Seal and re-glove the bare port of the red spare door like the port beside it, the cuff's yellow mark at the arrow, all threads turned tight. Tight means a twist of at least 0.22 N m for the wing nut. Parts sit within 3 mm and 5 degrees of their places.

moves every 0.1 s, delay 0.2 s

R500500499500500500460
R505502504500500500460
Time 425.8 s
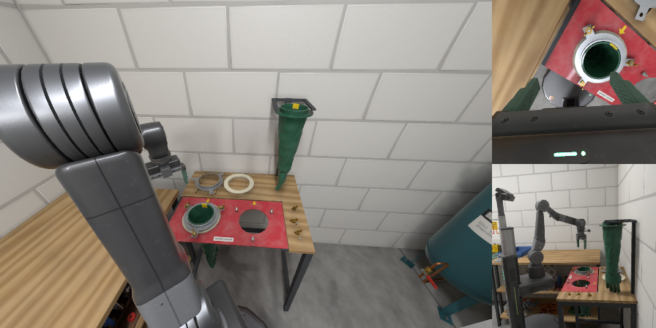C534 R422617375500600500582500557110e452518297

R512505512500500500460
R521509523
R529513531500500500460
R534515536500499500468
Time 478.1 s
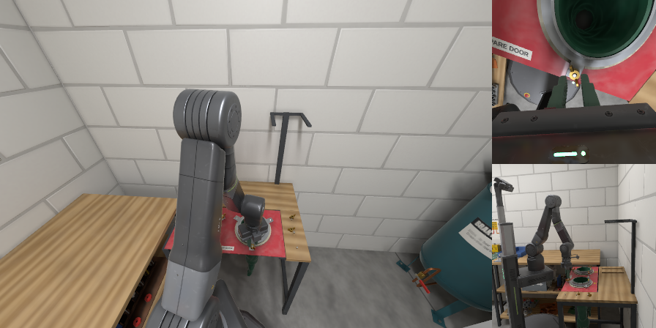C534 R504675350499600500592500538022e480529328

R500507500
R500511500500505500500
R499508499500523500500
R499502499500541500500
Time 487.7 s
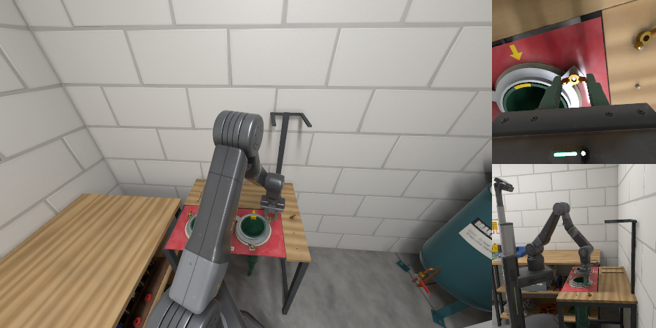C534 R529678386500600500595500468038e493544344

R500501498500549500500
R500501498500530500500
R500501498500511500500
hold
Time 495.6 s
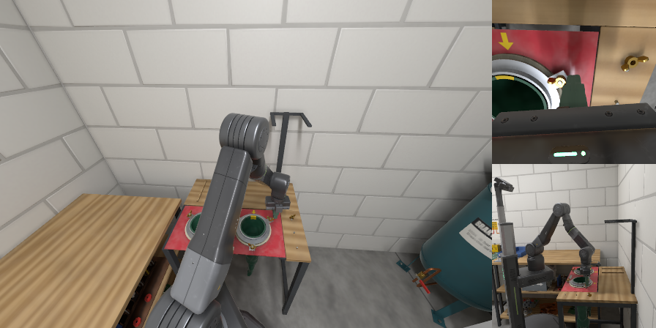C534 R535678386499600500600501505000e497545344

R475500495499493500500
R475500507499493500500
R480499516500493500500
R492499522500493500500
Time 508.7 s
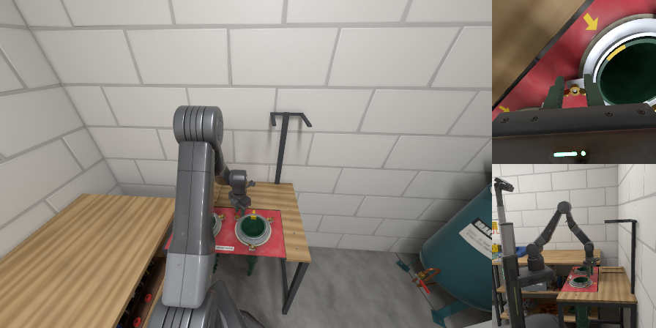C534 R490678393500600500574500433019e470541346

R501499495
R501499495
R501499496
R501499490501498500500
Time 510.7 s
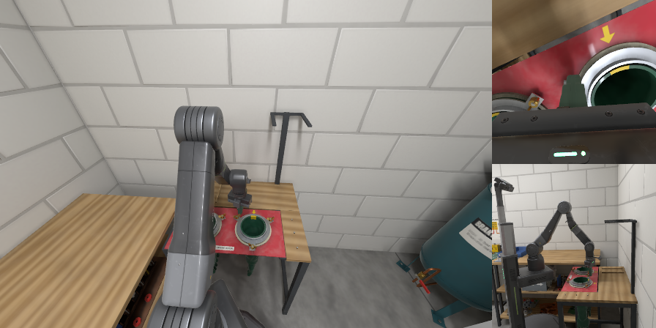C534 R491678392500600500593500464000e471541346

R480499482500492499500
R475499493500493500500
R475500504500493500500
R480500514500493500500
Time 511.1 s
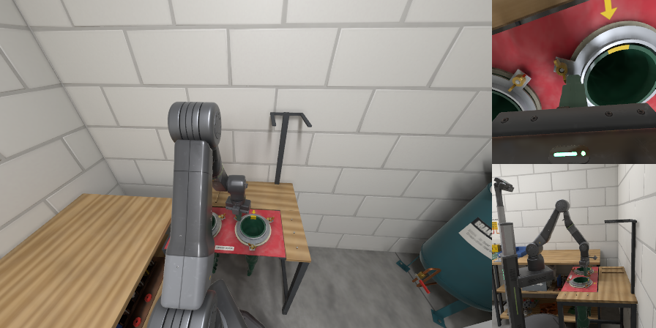C534 R487678383500600500597500475000e468538342

R488499522500493501500
R499499525500493501500
R510499524501493500500
R519500515501493500500
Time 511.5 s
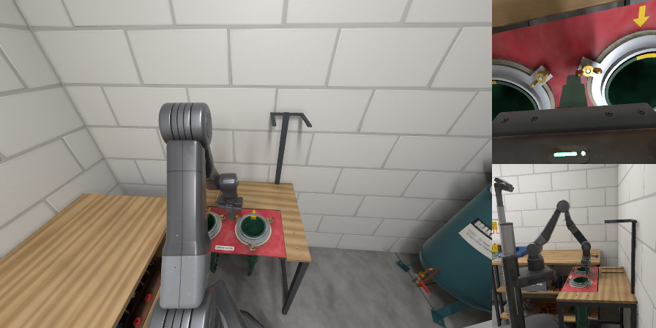C534 R479678388500600500599500485000e464539344

R525499505500493500500
R525499494500493500500
R521500484501493500500
R511499476501493500500
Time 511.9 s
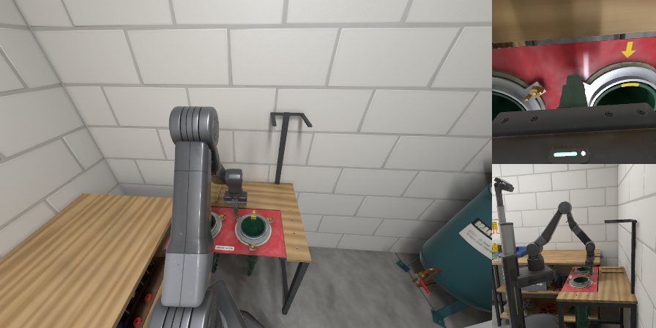C534 R486678395500600500600500496000e468542347

R500499473500493500500
R489499476500492499500
R480499482500492499500
R475499493500493500500
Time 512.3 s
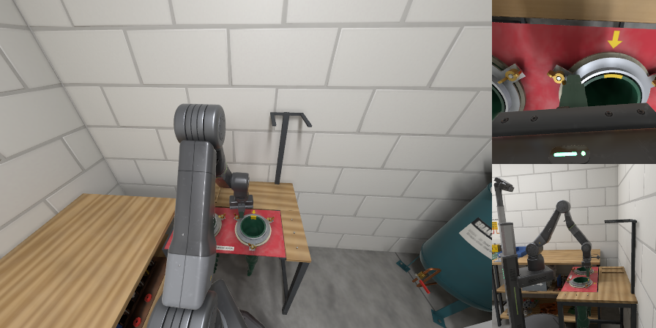C534 R491678387499600500600501507000e471539344

R474500504499493500500
R481500514499493500500
R491500521500493501500
R497499518501495501500
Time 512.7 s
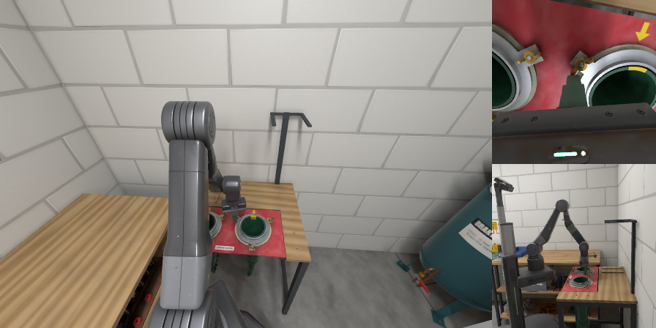C534 R482678384500600500598500518000e465538343

R499499509
R500499501
hold
hold
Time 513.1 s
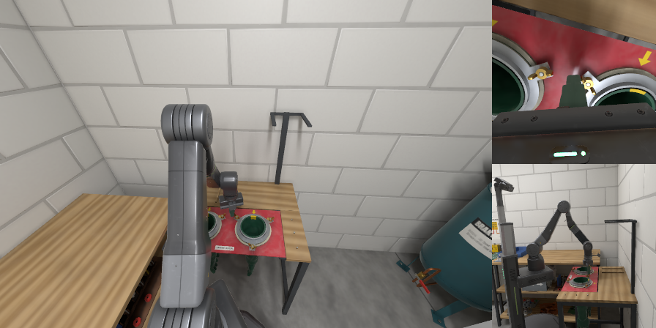C534 R480678390500600500597500525000e464540345

R504499505500498500500
R510499513500495500500
R517499514500493500500
R524499507500493499500
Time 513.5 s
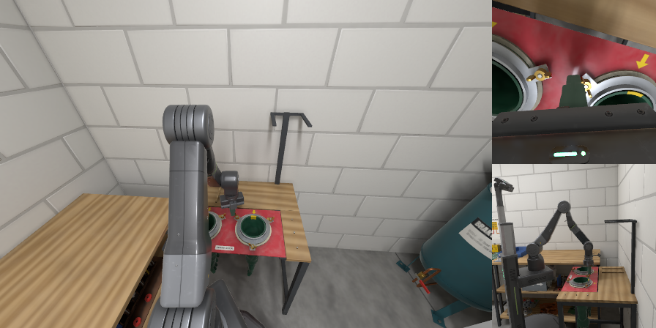C534 R481678392499600500596501528000e465540346

R525500495501493499500
R520500483501493500500
R510499475500492500500
R501499472500492499500
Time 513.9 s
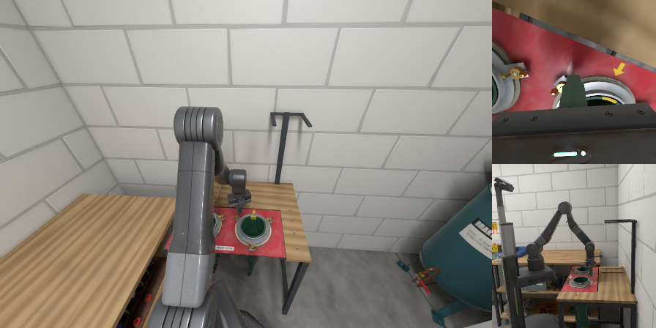C534 R490678393500600500593500538000e470542347

R490499476500493499500
R480499482500493500500
R475499492499493500500
R474499504500493500500
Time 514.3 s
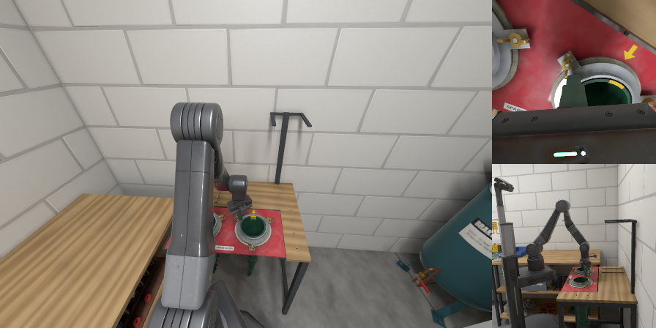C534 R489678383500600500588500548000e470539343

R481500515500493500500
R491500521500493501500
R497496519500494501500
R499489509500498500522
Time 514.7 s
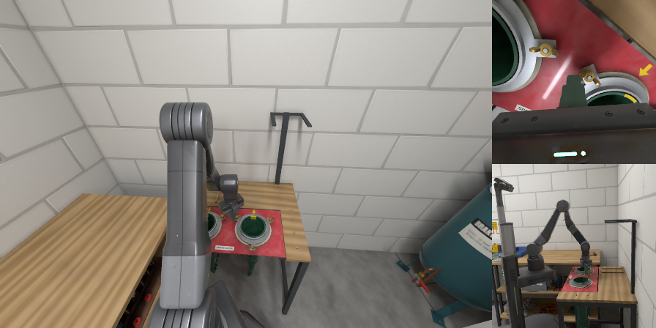C534 R480678387500600500582500557000e464538343

R507488499
R518494494501500500500
R518498494
hold
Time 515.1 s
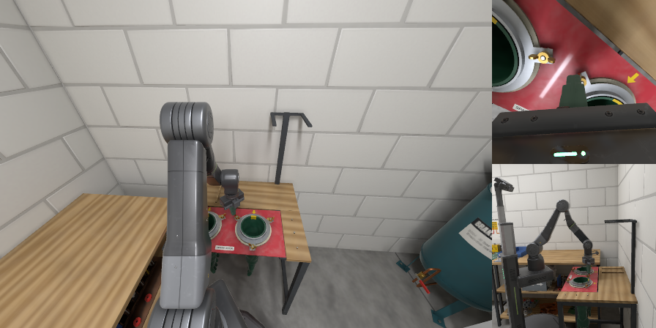C534 R482675390500600500580500560004e465538343

R501499498
R500500499
hold
hold
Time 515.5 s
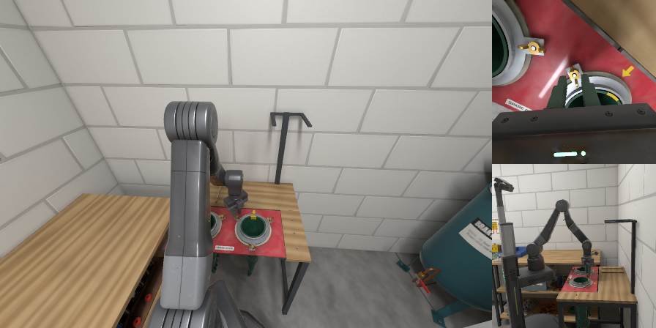C534 R486675389500600500580500560022e468538342

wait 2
R499503499
R499510499
R500510499500514500500
R500504499500535500500
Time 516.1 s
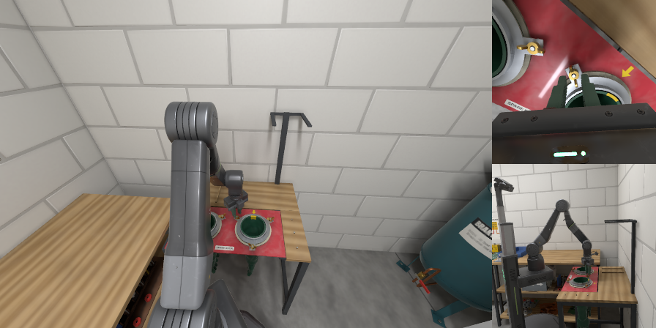C534 R486675389500600500580500560022e468538343

R500500499500548500500
R499499499500552500500
R500499499500553500500
R500499499500553500500
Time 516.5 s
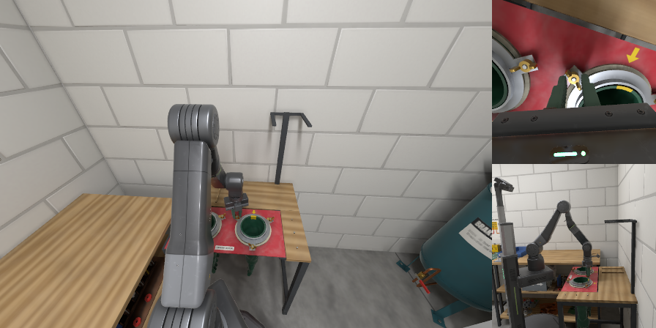C534 R486678389500600500598500520022e468540345

R500499499501552500500
R500499499501552500500
R500499499500553500500
R500499499500553500500
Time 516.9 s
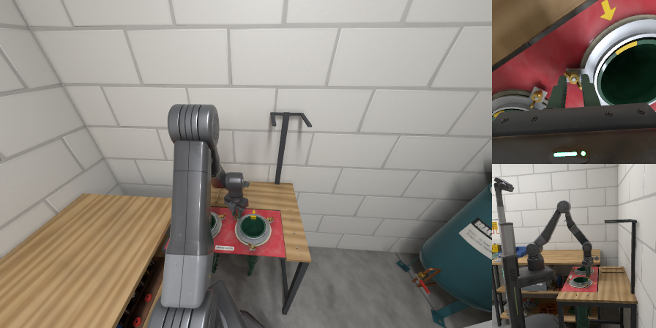C534 R486678389500600500583500444022e468540345

R500499499500552500500
R500499499500552500500
R500499499500544500500
R499499499500531500500
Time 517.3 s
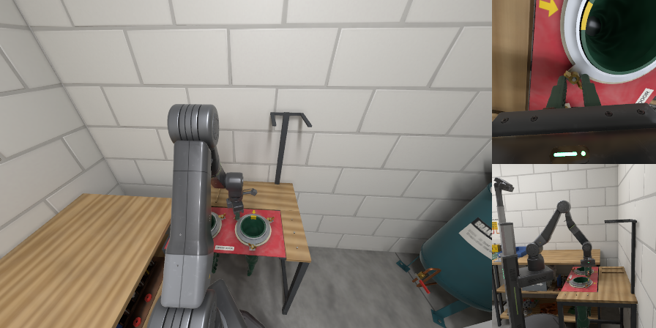C534 R486678389500600500517500402023e468540345

R499499499500518500500
R499499499500508500500
hold
hold
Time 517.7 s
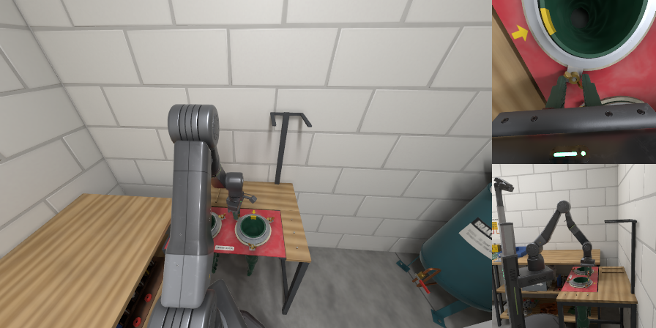C534 R486678389500600500470500405024e468540345

R500498499501494500526
R500496499501488500500
R500489498500491500500
R499481498
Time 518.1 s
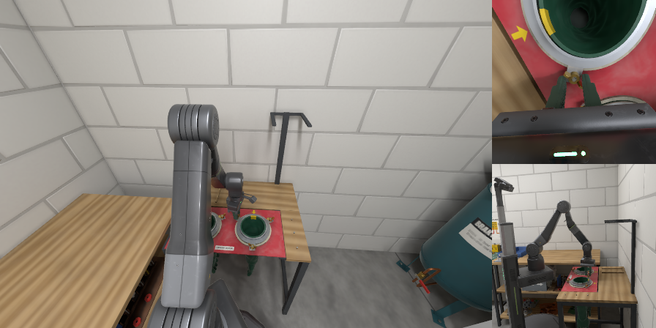C534 R486678389500600500473500404023e468540345

R499471495
R498464491
R497461484
R496461478
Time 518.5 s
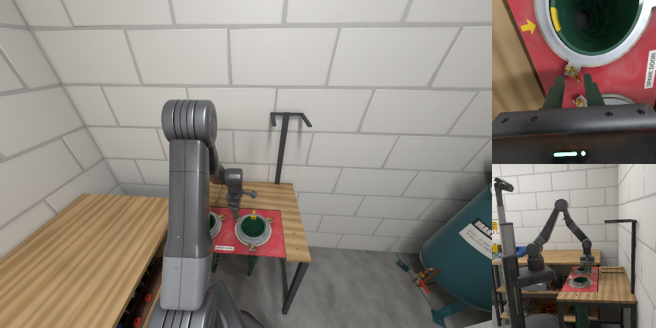C534 R486671388500600500481500402041e467535339

R496464476
R496468477
R496475481
R497482486
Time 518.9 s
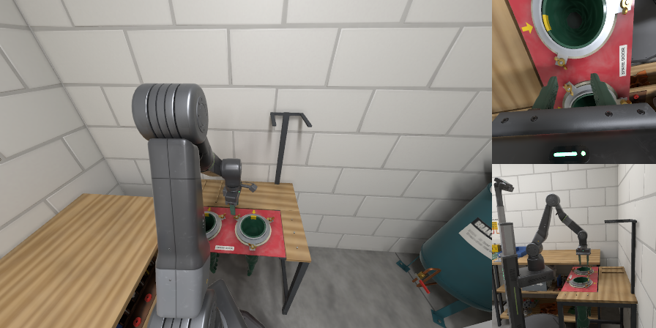C534 R484654380500600500481500402051e466525322

R498491493
hold
R500500499
hold
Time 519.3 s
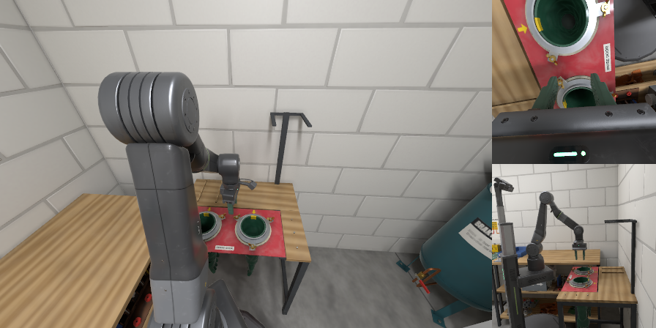C534 R483646374500600500481500402051e466521312

hold
hold
hold
hold
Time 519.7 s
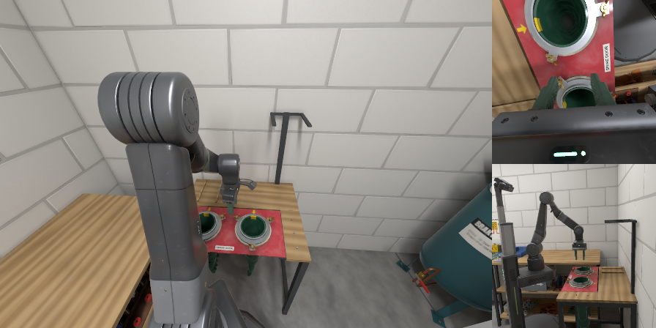C534 R483646374500600500481500402051e466521311

hold
hold
hold
hold
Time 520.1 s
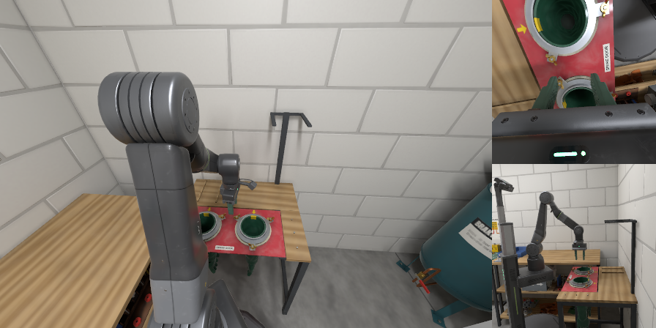C534 R483646374500600500481500402051e466521312

done
